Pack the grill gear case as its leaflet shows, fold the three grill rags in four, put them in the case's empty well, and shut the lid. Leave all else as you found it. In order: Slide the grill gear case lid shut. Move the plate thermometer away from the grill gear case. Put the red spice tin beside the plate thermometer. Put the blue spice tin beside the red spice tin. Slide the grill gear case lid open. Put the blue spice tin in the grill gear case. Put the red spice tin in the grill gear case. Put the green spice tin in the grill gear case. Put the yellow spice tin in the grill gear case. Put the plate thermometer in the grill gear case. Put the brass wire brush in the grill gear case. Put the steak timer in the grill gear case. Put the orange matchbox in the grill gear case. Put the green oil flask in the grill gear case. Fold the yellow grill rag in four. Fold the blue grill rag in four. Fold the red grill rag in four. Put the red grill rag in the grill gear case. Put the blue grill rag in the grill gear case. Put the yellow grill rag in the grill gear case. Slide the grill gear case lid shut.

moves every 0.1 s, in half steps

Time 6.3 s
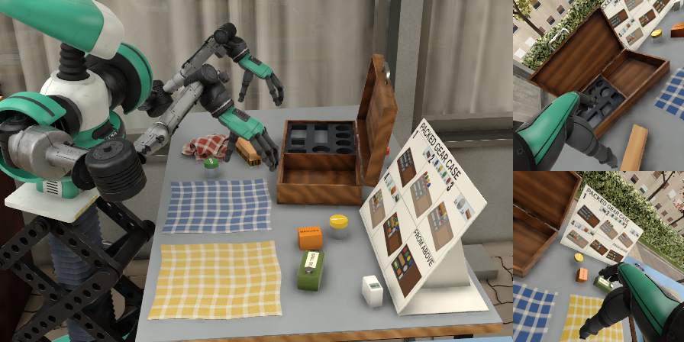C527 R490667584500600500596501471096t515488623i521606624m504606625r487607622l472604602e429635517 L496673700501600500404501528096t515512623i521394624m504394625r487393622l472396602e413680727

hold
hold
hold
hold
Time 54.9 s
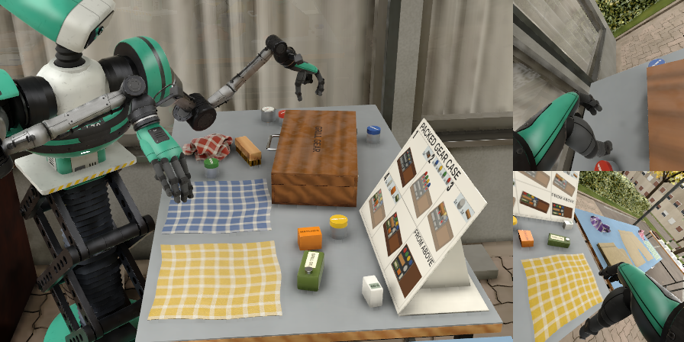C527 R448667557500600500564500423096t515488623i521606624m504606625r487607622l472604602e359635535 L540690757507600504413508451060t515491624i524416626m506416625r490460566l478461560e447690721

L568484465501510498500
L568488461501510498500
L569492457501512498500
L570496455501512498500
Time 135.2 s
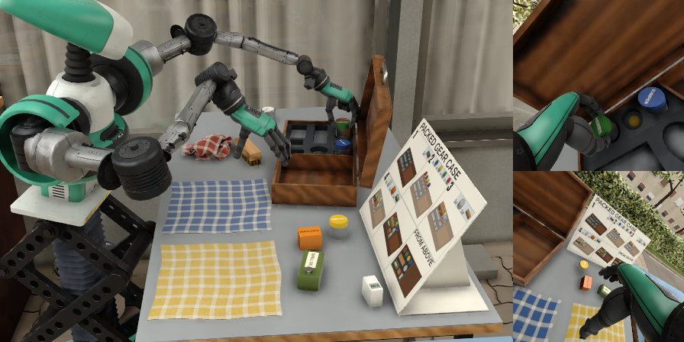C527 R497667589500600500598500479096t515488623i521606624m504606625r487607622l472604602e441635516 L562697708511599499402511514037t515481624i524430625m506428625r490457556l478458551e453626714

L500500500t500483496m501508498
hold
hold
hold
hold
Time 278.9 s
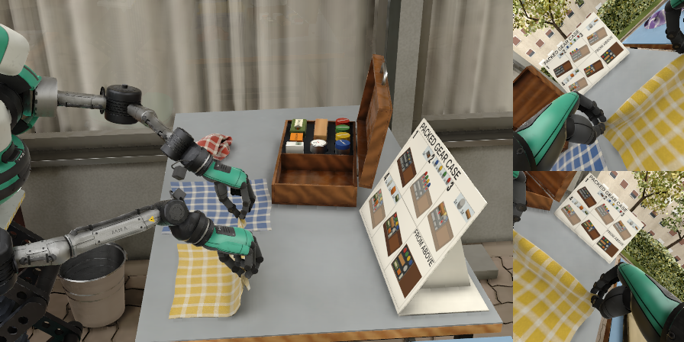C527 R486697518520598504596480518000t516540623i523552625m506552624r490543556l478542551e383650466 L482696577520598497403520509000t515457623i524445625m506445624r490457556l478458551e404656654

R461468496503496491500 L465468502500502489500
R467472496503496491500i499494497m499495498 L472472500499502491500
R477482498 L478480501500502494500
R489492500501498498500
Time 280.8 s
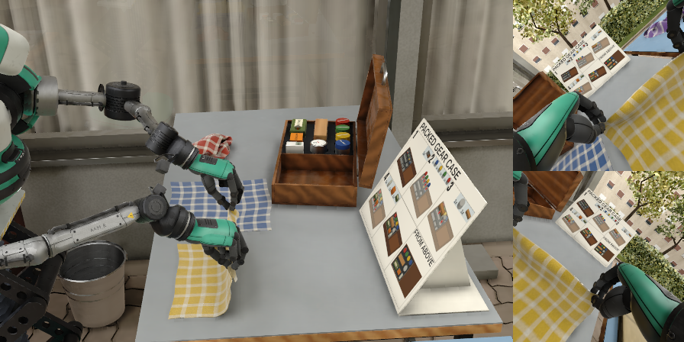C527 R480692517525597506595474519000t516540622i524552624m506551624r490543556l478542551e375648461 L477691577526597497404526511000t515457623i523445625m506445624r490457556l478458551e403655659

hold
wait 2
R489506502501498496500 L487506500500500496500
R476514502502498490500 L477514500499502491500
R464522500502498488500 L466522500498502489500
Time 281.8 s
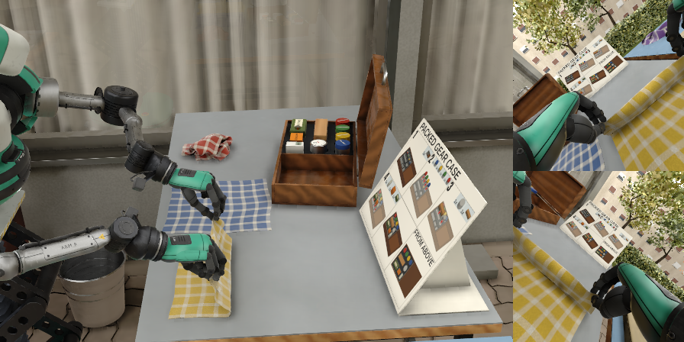C527 R469700517538592509589461522000t516540623i524552624m506551624r490543556l478542551e364648456 L466698577540592494409540513000t515457623i524445625m506445624r490457556l478458551e399661665

R464532500505496487500 L466532500498502489500e484524513
R468530501504496489500 L470532500498502489500e486522510
R470532500503496491500 L473532499500502489500
R475534499502496490500 L477532500500502489500
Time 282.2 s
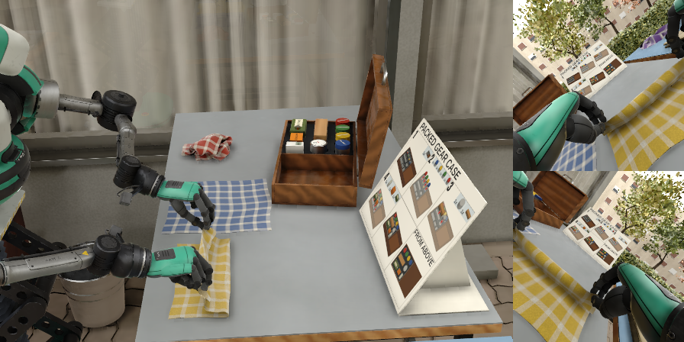C527 R463706517545588512585453523000t516540623i524552624m506551624r490543556l478542551e359648454 L461705577546588493413547513000t515457623i524445625m506445624r490457556l478458551e396665667

R477534500502498490500 L477534500499500491500
R477534500503498492500 L478534501499500491500
R479534499503498492500 L478534501499502491500
R482530498503498492500 L482528502498502493500
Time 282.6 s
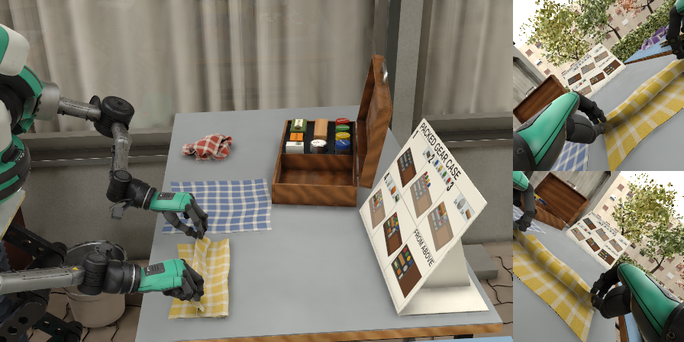C527 R459713517550585515582447524000t516540623i524552624m506551624r490543556l478542551e356649454 L457712577552585491416553514000t515457623i524445625m506445624r490457556l478458551e393670668

R485524499502498494500 L485522501498502495500
R492512499 L492512499
R497504501
hold
hold
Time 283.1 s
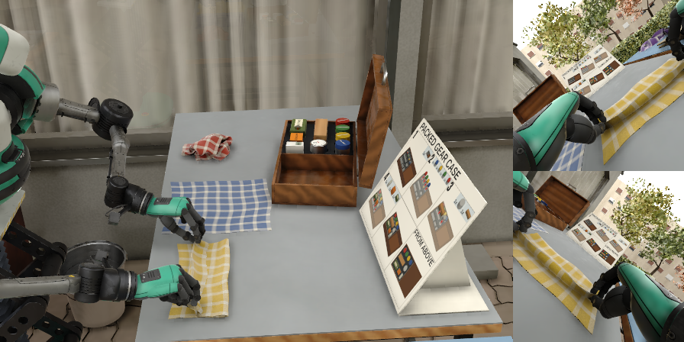C527 R457716517552584516581446524000t516540623i524552624m506551624r490543556l478542551e356650454 L455714577553584490417554514000t515457623i524445625m506445624r490457556l478458551e392673668

hold
hold
R494498500 L494498500
R488498498 L487498500
R484498498 L485498501e502496501
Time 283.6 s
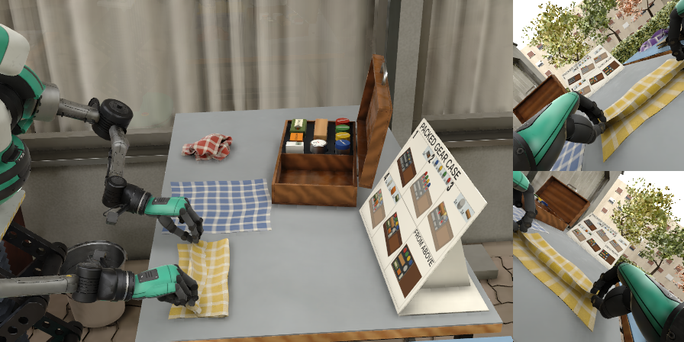C527 R456715517552584515581446524000t516540623i524552624m506551624r490543556l478542551e355649454 L454714577553584490417554514000t515457623i524445625m506445624r490457556l478458551e392673668

R485496499 L487498500
L494498500
hold
R500500500
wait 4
R498500499
hold
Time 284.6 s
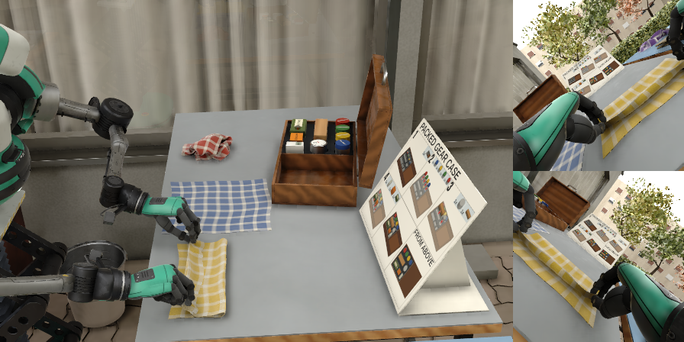C527 R454715517552584516581446524000t516540623i524552624m506551624r490543556l478542551e354648453 L452713577553584490417554514000t515457623i524445625m506445624r490457556l478458551e392672668

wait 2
Rt501509497i499496498m500497498r500499500 Lt501490496i498506498m499504498r499500501l500500501
Rt500501500i500502500m501504500r499500503l501499503 Lt500500499i499499500m500498500r500502503l500500503
Rt499491501i500510501m501512501r500496506l501497505 Lt500511501i500492501m500492501r500502505l501502506
Rt499488502i500512501m501513501r500498509l500498504 Lt500515501i500490500m501489501r500502508l501502507
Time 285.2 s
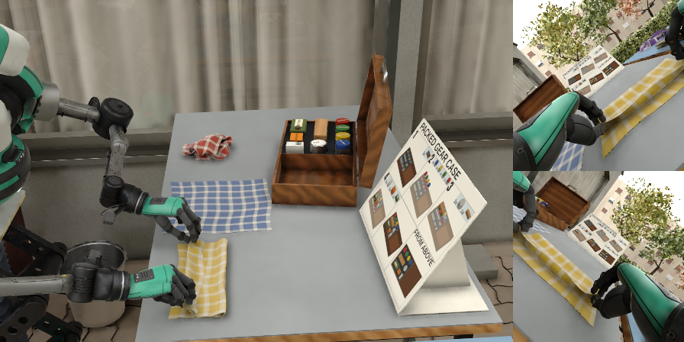C527 R454715517552584516581446524006t515537623i524558625m506558624r490541560l479540555e354648453 L452713577553584490417554514006t515461623i523441625m506441625r490459560l478460555e392672668

Rt499488502i500511501m500511501 Lt500514501i501491500
Rt500494501i500505500r500500504l500500502 Ll501501503
Rm500502500 Lt500502500m500499500r500500502
hold
Rl500500502 Lr500500501
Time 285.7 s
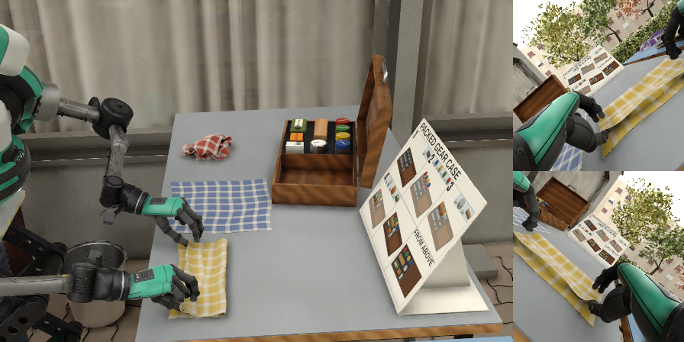C527 R454715517552584516581446524022t515528624i524565625m507566625r490540566l478539558e354648453 L452713577553584490417554514023t515472624i524434625m507434625r490460566l479461559e392672668

hold
hold
R498490499497498503500t500498500i500503500m500502500l501500501 L496488500501502503500t500503500i500498500m500498500
R494478500495494507500t500497500m500503500 L494478500504504508500i500497500m500497500
R492468499496492511500t500495500i500505500m500505500 L492468499504506512500t500505500i500495500m500495500
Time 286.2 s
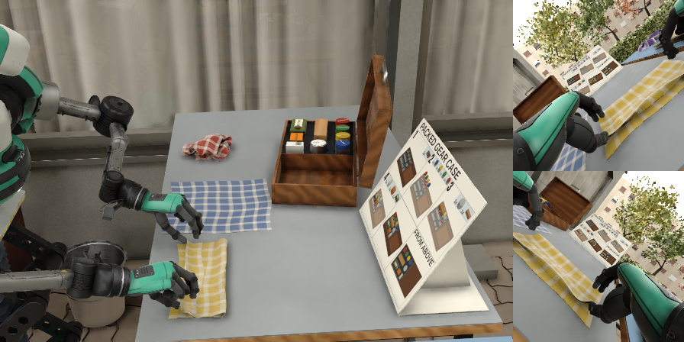C527 R453713517549586515582449527027t515526624i524568625m507568625r490540566l479539559e353647453 L452711577550586491416551516027t515474624i524432625m507432625r490460566l479461559e392671669

R489466500495492513500t500497500i500502500m500502500 L490466498503506514500t500503500i500498500m500497500
R491464501495492513500t500494500i500506500m500506500 L490464498503508514500t500506500i500494500m500494500
R492464499495492513500t500498500i500502500m500502500 L489466500503508514500t500503500i500498500m500498500
R492464499495492513500t500493500i500507500m500507500 L491464501503508514500t500507500i500493500m500493500e507468509
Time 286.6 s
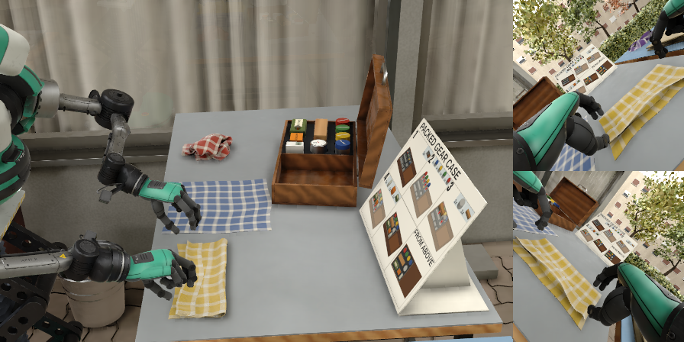C527 R451706517539591514585458533036t515521624i524572625m507573625r490540566l479539559e350642452 L449704577541591490412542522037t515479624i524427625m507427625r490460566l479461559e393666671

R490466498495492513500t500498500i500502500m500502500 L492466499503508514500t500502500i500498500m500498500e508468507
R491470501496494511500t500493500i500506500m500506500 L494468498502506511500t500506500i500494500m500494500e507472505
R494478500497494509500i500504500 L492478499503504510500
R496488500 L496486500
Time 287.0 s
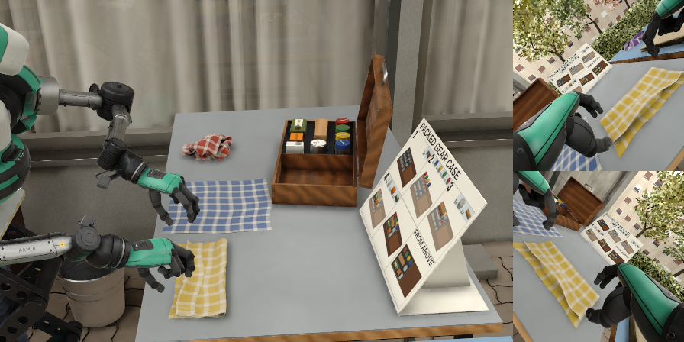C527 R449700517532594513586465538048t515515624i524578625m507579625r490540566l479539559e349639452 L447699576534594491410535526048t515485624i524422625m507421625r490460566l479461559e395661672

hold
L500498500
hold
Rt500501500i500499500m500499500 L500502500t500499500i500501500m500501500
R500508500501502496500 L502508501499498497500
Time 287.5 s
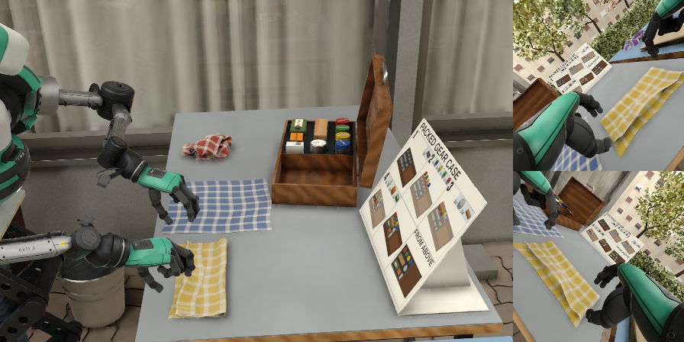C527 R449700517532594514586465538049t515514624i524579625m507579625r490540566l479539559e349639452 L447698576534594491410535526049t515485624i524421625m507421625r490460566l479461559e395660672

R499516502503504492500t500503500i500497500m500498500 L503518499498496493500t500498500i500502500m500503500
R499524504503506491500t501505500i500498500 L503524499497496490500t500495500i499502500
R497526503506506489500t500502500i500498500m500498500 L503528497496496488500t500498500
R497528503506506489500t500503500 L503528499496494488500t500498500m500501500
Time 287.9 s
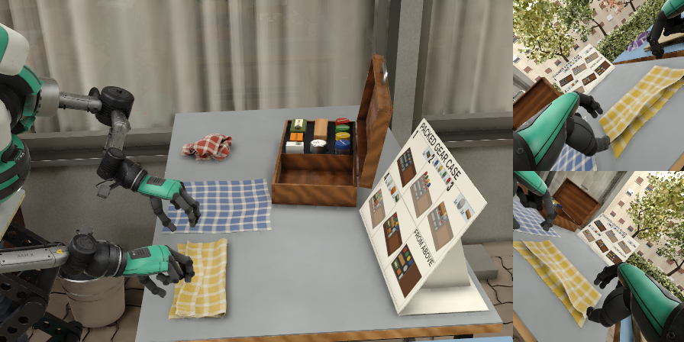C527 R449705517539591515585458533044t515518624i524576625m507577625r490540566l479539559e349640452 L448703576540591490412542522043t515482624i523423625m507424625r490460566l479461559e394664671

R496530505504506489500t500507499i500496500m500496500r500500498l500500499 L503528497497494486500t501493499i500504500m499504499r500500498l500500499
R498530506504508489500t500503500r500500501l500500501 L503528499499494487500t500498500m500503500r500500501l500500501
R498528506504508489500t500504500i500498500r500500499l500500499 L503530499498494489500t500496500i500502500r500499500l500499500
R499528504505508487500t500500501i500499500r500500501l500500501 L503528497496494488500t500501500i500501500m500501500r500500501l500500501e498520489
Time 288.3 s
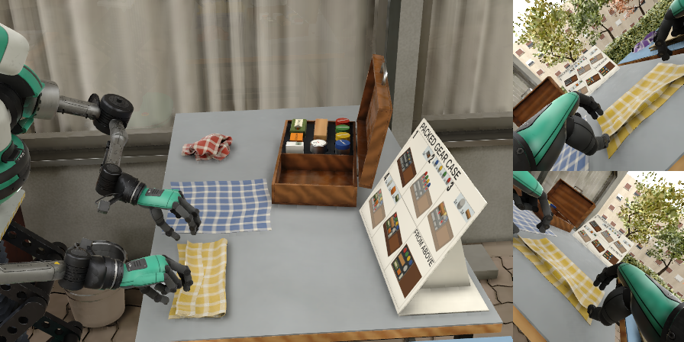C527 R449711518547587515582451528036t515522624i524573625m507573625r490540566l479539559e351643452 L450709576548587490415549517037t515478624i523427625m507427625r490459566l479461560e392669670

R497526503505506487500t500502500i500499500m500499500 L503528497496494488500t500499500i500501500e499518487
R496524505503504491500t500507498i499495499m500496499r500500499l500500499 L503522499498494489500t500494499i500504499m500504499r500500499l500500499
R499516504503504492500t500502499i499500500m499500500r500500501l501500500 L502518501499496491500t500501500i501500500m500499500r500500501l501500500
Rt500506499i500498500m500498500r500500499l500500499 Lt500496500i500502500m500502500r500500499l500500499
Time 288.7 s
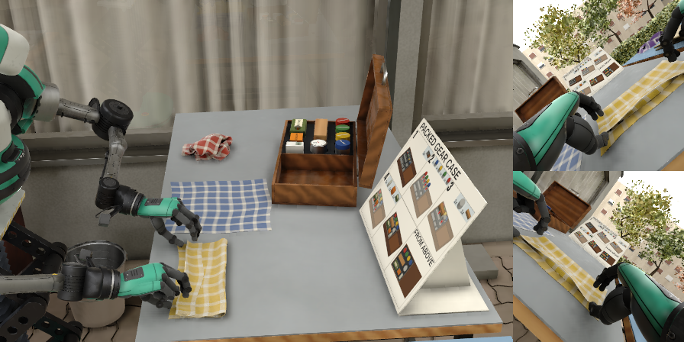C527 R449715519553583516580444524029t515527623i523571625m506571625r490540566l479539559e352646453 L450713575555583491418556514033t515476624i524429625m506428625r490460566l479461559e392673668

Rt500496501i501500501r500500501l500500501 Lt500502501i500500501r500500501l500500501
Rt500501500i500499500 Lt500497500i500501500r500500499l500500499
Rt500496501 Lt501491498i500504499m500505499r500500498l500500498
Lt500501500i500501500m500500501r500500501l501500500
Lr500500501l500500501
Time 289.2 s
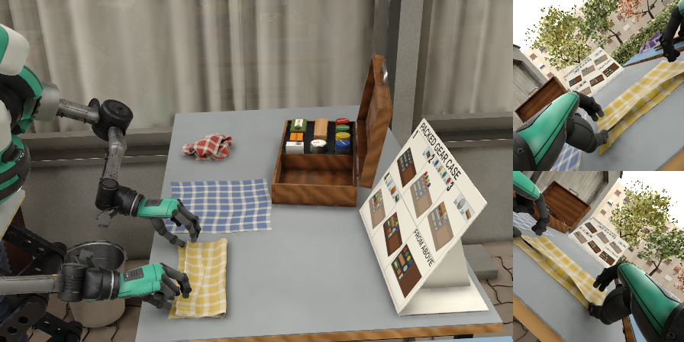C527 R449715519553583516580444523030t515525624i523570625m507570625r490540566l478539560e352647453 L450713575555583491418556514024t516470623i524432625m506432624r490460565l479461558e392673667

Ri501500500
R500500500t500499500 Li500499500m500499500
L500500500
L500502500
L500504500
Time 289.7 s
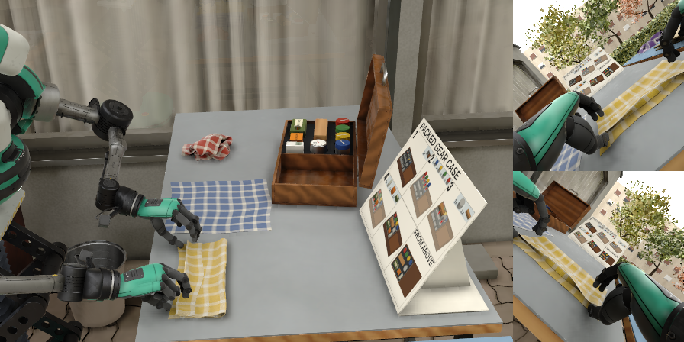C527 R449715519553583516580444524032t515523624i524570625m507570625r490540566l478539560e353647453 L450714575555583491418556514032t515476624i524430625m506430625r490460566l478461560e392673667

L500506500
hold
L498504499
L498504499
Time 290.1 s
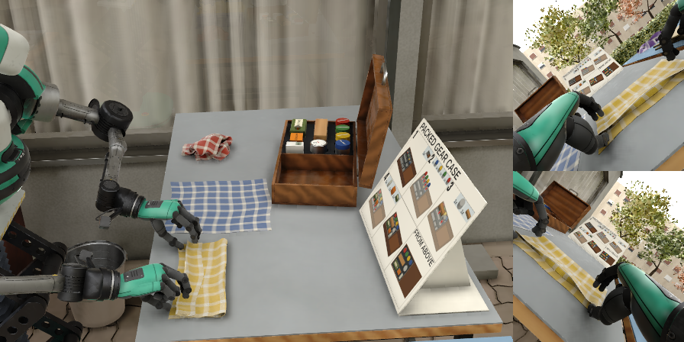C527 R449715519553583516580444524032t515523624i524570625m507570625r490540566l478539560e353647453 L450715575555583491418556514032t515476624i524430625m506430625r490460566l478461560e391674667

L500504500
L500500500
hold
Lt500502501
hold
Lt500503501
hold
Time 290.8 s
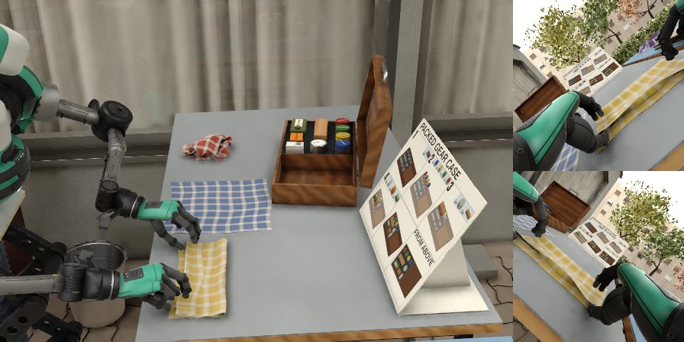C527 R449715519553583516580444524032t515523624i524570625m507570625r490540566l478539560e353647453 L450715575555583491418556514031t515476625i524430625m506430625r490460566l478461560e391674667

hold
R500502500 Lt500503500
hold
R500504500
R500504500 L500500500t500504500
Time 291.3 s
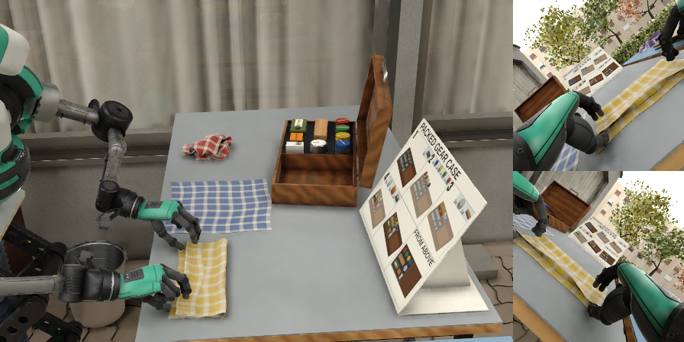C527 R449716519553583516580444524032t515523624i524570625m507570625r490540566l478539560e353647453 L450715575555583491418556514032t515476624i524430625m506430625r490460566l478461560e391674667

R500506500
hold
R500498500
hold
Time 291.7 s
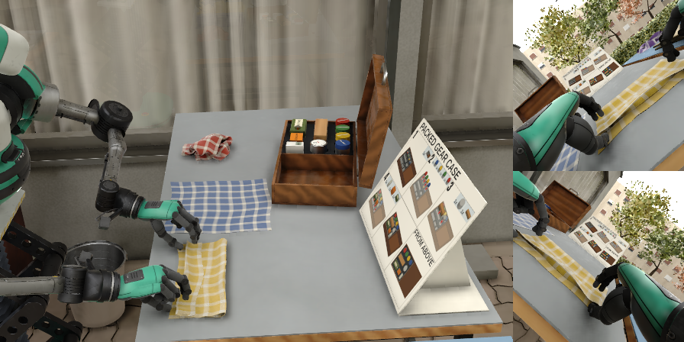C527 R449716519553583516580444524031t515524624i524570625m507570625r490540566l478539560e353647453 L450715575555583491418556514033t515477624i524430625m506430625r490460566l478461560e391674667

Lt500503501
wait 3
R502498501 L504500501
R506498502 L506498500
R510498502 L510498502
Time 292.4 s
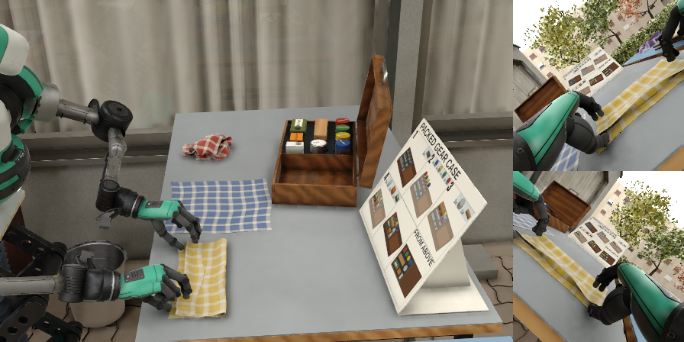C527 R449716519553583516580444524032t515524624i524570625m507570625r490540566l478539560e353647453 L451714575555583491418556514033t515478625i524430625m506430625r490460566l478461560e391674667

R511498500 L513500500
R511498500 L513500500t500501500
R510500502 L513500500
R512500502 L513500500
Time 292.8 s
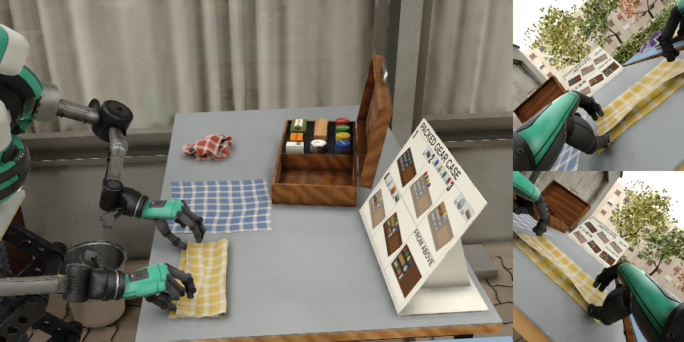C527 R451716519553583516580444524032t515523624i524570625m507570625r490540566l478539560e354648453 L453714575555583491418556514034t515478625i524430625m506430625r490460566l478461560e392673667

R513500500 L512500502t501500500
R511498500 L512500502
R508498501 L510500502t500499500
R506500500 L506500500
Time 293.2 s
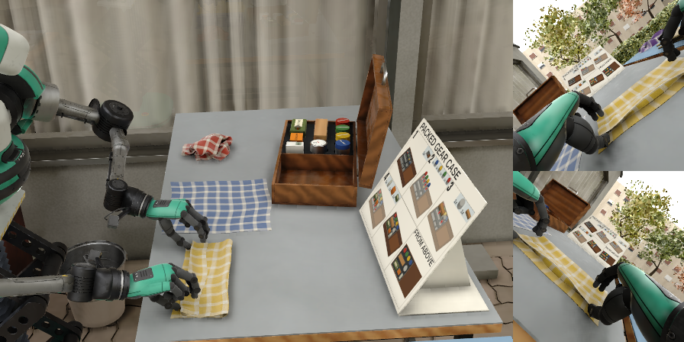C527 R454716519553583516580444523032t515523624i524570625m507570625r490540566l478539560e355649454 L455714576555583491418556514034t516478625i524430625m506430625r490460566l478461560e392673667

hold
hold
hold
R499498502 L500498500
R499498502499500504500 L500496500499500502500
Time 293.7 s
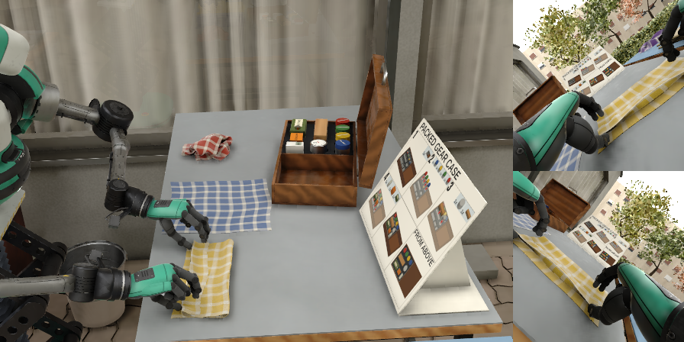C527 R454716519553583516580445524032t515523624i524570625m507570625r490540566l478539560e355650454 L456714576555583491418556514033t515477625i524430625m506430625r490460566l478461560e392673667

R502498501497500508500 L500496500500500504500t500499500
R503500499496502511500 L502498501503500510500
R503500499497502514500t500503499 L503500499501498513500i500501500m500501500
R502500501497502514500t500507499i499498500m500498500r500500498l500500498 L503500499501498515500
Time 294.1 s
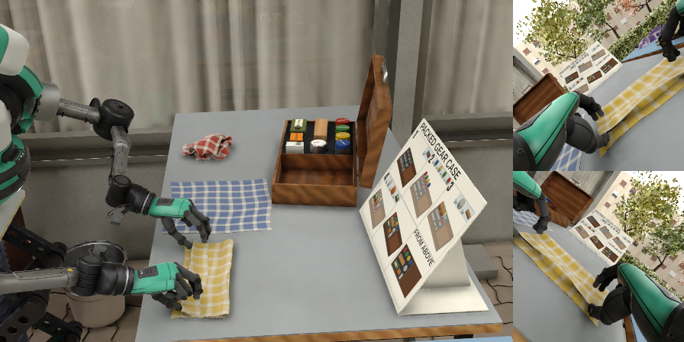C527 R454716519546588514584452524030t515525624i524570625m507570625r490540566l478539560e356649454 L456714575549587492414550514032t515476625i524430625m506430625r490460566l478461560e393672666

R502500501495500513500t500501500i499500500m499500500r500500499l501500500 L503500499503498516500t500499500
R502500501494500515500t500504500i499498500m500498500l501500499 L502500501503498516500e510484495
R504500501494502515500t500497500i501500500m500499500r500500501l500500501 L502500501503498516500i500501500m500501500
R504502501496502516500t500498500 L503500499503500516500
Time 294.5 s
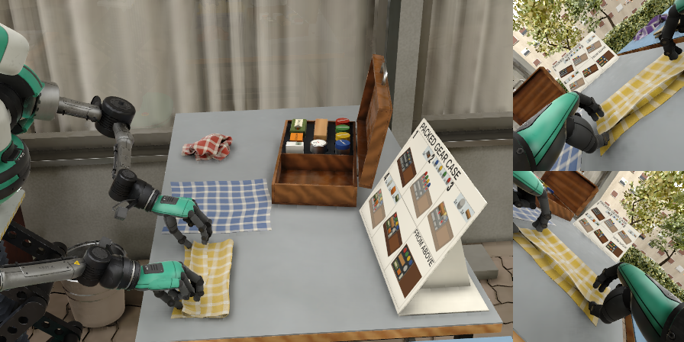C527 R455717519537592510589462525026t515527624i524569625m506568625r490540566l479539559e358649454 L456715576539592494409539514030t516476625i524431625m506431625r490460566l478461560e395670665

R502502501497500514500l500500501 L503502499503500516500t499499500
R502500501497500514500 L504502500503498516500
R502500501494502515500t500501500i499500500 L502502501503498516500i500501500
R504500501494502515500t501506499i499497499m500497499r500500499l500500499 L502500501503498516500t500499500
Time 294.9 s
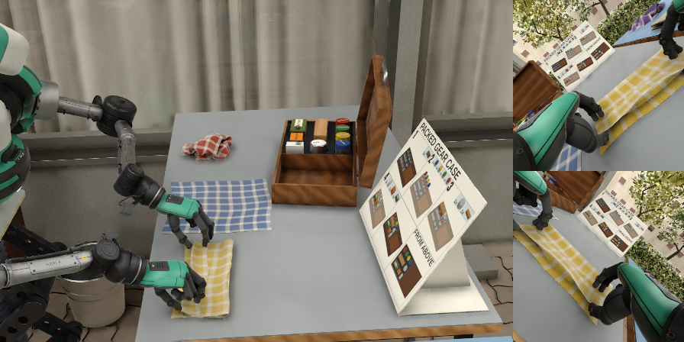C527 R455717519527596507593472525028t515526624i524569625m506568625r490540566l479539560e360649455 L456716576528596496405529513029t515475625i524432625m506431625r490460566l478461560e396668664

R504502501494502515500t500501500i499500500m500500501r499500500l501500500 L502500501503498516500m500501500
R502502501497500514500t500505499i500498500m500498500r500500499l500500499 L503500499501500515500
R502500501497500514500t499497501i500501501m500501501r500500501l500500501 L504500500501500513500
R502500501496500511500t500501500m500498499r500501500l500499500 L502500501502498511500
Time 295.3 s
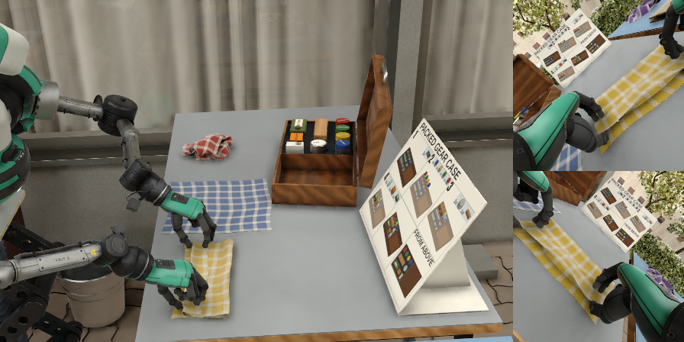C527 R455718519517598505595482525024t515528624i523568625m506567625r490540566l479539559e363650456 L457716575518598497403519513027t515474625i524432625m506432625r490460566l478461560e397667662

R501500503497500508500t500497501i500500501m500501500r500500501l500500501 L500502500501498509500
Ri500499500 L500500500500500504500
hold
hold
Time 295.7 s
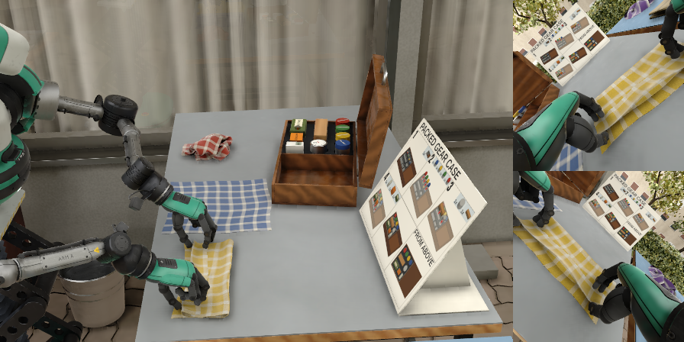C527 R455718519515599504596485525026t515527624i523567625m506568625r490540566l478539560e364650456 L457716576515599498402516513027t515474625i524432625m506432625r490460566l478461560e398667661

hold
hold
R500500500499500502500 L500500500499500502500
R501500498498500506500 L500502500502500507500
R503500499497502509500 L502502501502500511500
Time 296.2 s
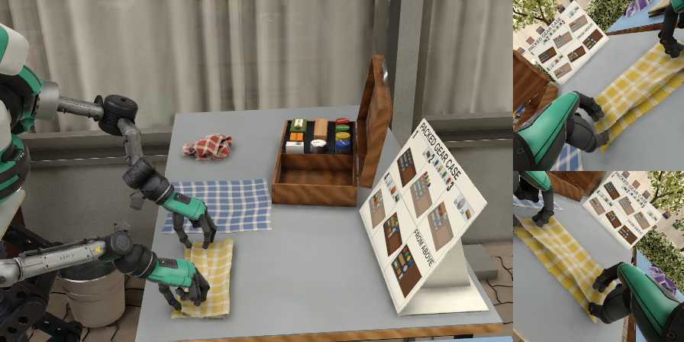C527 R455718519512599503596487525026t515526624i523567625m506568625r490540566l478539560e364650456 L456716576512599499402512513027t515474625i524432625m506432625r490460566l478461560e398667661

R504500501495502513500 L504500500501500515500e510486491
R503500503497500514500 L504500500501500515500
R502500501498500512500 L502500501501500513500
R500500500499500508500 L500500500501500509500
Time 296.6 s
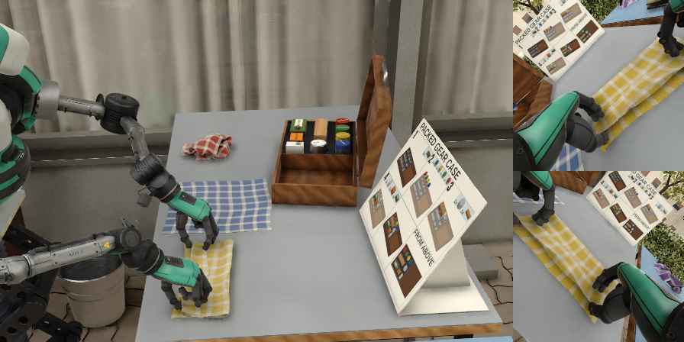C527 R455718519504600501597496525026t515526624i523567625m506568625r490540566l478539560e367651458 L457717576502600499401503513027t515474625i524432625m506432625r490460566l478461560e399665659

R500500500499500504500
hold
R500498500
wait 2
R498500499
R500502500
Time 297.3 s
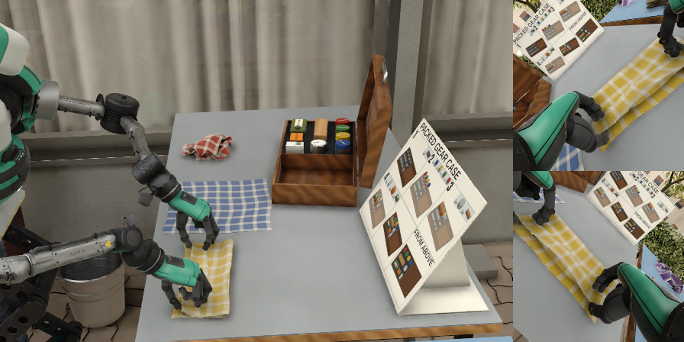C527 R455718519503600501597497525026t515526624i523567625m506568625r490540566l478539560e368651458 L457717575502600499401502513027t515474625i524432625m506432625r490460566l478461560e400664659

R500504500 L500502500
hold
L498502499
R499502502
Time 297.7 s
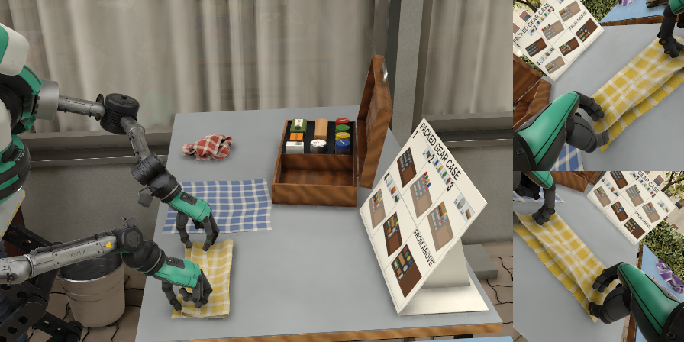C527 R455719519503600501597497525026t515526624i523567625m506568625r490540566l478539560e368651458 L457717575502600499401502513027t515474625i524432625m506432625r490460566l478461560e400665659

hold
L500500500
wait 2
R498500499t500501500i500499500 L497500501t500498500
R494500498t500506499i500497500m500498500r500500498l501500499 L495502502t501494499i500502500m500503499r500500499l501500499
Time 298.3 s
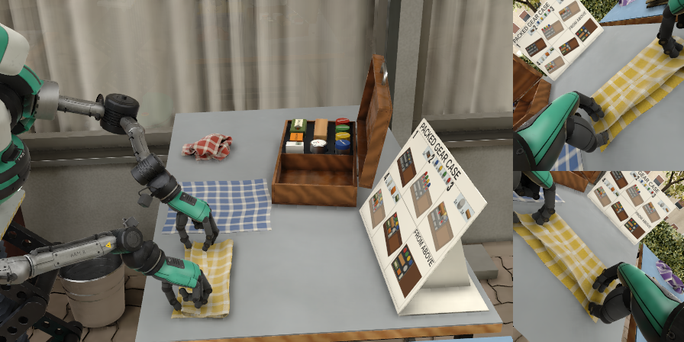C527 R455719519503600501597497525025t515527624i523567625m506568625r490540566l478539560e368651458 L456717575502600499401502513026t515474625i524432625m506432625r490460566l478461560e399665659

R492500497t501509498i500496499m500496499r500500497l501500497 L493502502t501490497i500504499m500504498r500500497l501500497
R492502497i500496499 L493502502t501491498m500505499
R492502499t500506499i500496499m500496499r500500497l501500497 L493502502i500503499r500500497
R492500499r500500497l501500497 L493502502r500500497l501500497
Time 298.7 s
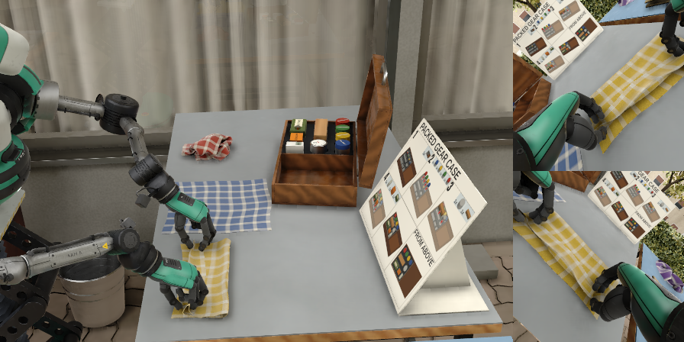C527 R453719519503600501597497525013t516535623i523562625m506563624r490540563l479539557e367651457 L455718576502600499401502513013t516464623i524436624m506437624r490460563l479461557e399665660

L494502500t500498500i500502500m500501500
R498500499t500502500i500498500m500498500r500500497l500500498 L496502500m500502500r500500497
R500502500t500503500r500500497l500500498 Lr500500497l500500498
Rt500503499i500498500m500498500l500500498 Lt500498500i499502500m500502500l500500498
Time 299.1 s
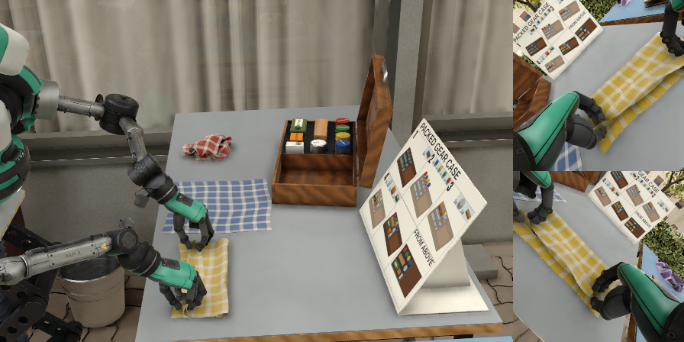C527 R453719519503600501597497525009t516537623i524561625m506562624r490540559l479539554e366651457 L454718576502600499401502513010t516463623i524438624m506439624r490460559l479461554e399665660

Rt500503499i500497500m500498500r500501497l500501498 Lm500502500r500499497
Rt500503499m500497500 Lt499498500i500502500l500499498
Rl500501499 Lt499498499i500502500m500502500
Ri499497499r499501499l500501499 Lt500497499i500502500r499499499
